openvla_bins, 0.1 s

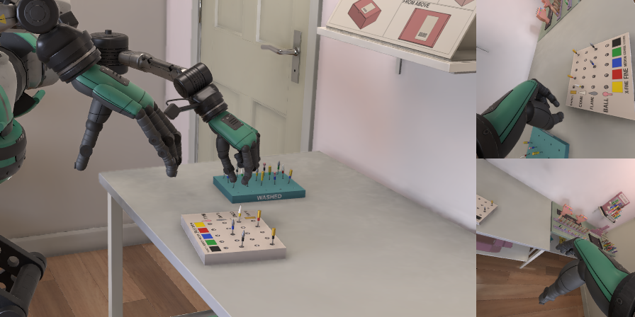R -147 5 1044, -4 95 30, 100 2 8, 96, tips 15 -12 123, 21 106 124, 4 106 125, -13 107 122, -28 104 102. L 2 40 1642, 8 89 44, -84 -18 52, 4, tips 15 -33 124, 16 -60 125, 7 -44 74, -10 -40 66, -21 -40 59. Camera 614, 4 -95 -30

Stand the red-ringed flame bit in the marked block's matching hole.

128 128 128 128 128 128 255 128 128 128 128 128 128 128 128 128 128 128 128 128 128 128 127 122 146 128 130 130 12 128 128 128 128 128 128 128 128 128 128 128 128 128 128 128
